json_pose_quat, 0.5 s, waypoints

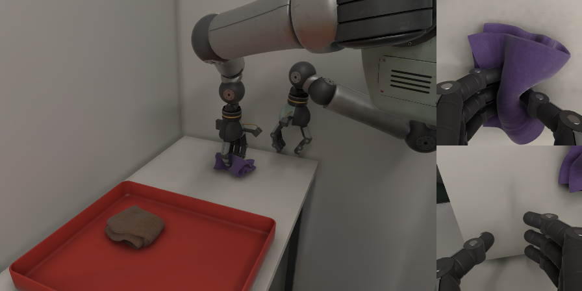R 449 -148 878, 8 1 -100, 93 35 8, 35, tips 0 -27 145, 23 25 147, 0 25 146, -23 25 146. L 575 -19 828, 2 -4 -100, -30 95 -4, 20, tips 0 21 145, 23 -16 146, 0 -17 146, -23 -15 146. Base. Camera -138 696 1357, 66 -61 -43, -68 -74 0
{"right": {"position": [0.449, -0.148, 0.878], "rotation": [0.030, 0.569, 0.822, 0.029], "gripper": 0.035, "thumb": [0.000, -0.027, 0.145], "index": [0.023, 0.025, 0.147], "middle": [0.000, 0.025, 0.146], "ring": [-0.023, 0.025, 0.146]}, "left": {"position": [0.575, -0.019, 0.828], "rotation": [0.006, -0.152, 0.988, -0.022], "gripper": 0.020, "thumb": [0.000, 0.021, 0.145], "index": [0.023, -0.016, 0.146], "middle": [0.000, -0.017, 0.146], "ring": [-0.023, -0.015, 0.146]}, "base": [0.000, 0.000, 0.000]}

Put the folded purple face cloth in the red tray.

{"right": {"middle": [0.000, 0.026, 0.146]}, "left": {"position": [0.570, -0.011, 0.856], "rotation": [0.005, -0.153, 0.988, -0.018], "gripper": 0.005, "thumb": [0.000, 0.008, 0.140], "index": [0.023, -0.010, 0.144], "middle": [0.000, -0.009, 0.144], "ring": [-0.023, -0.010, 0.144]}}
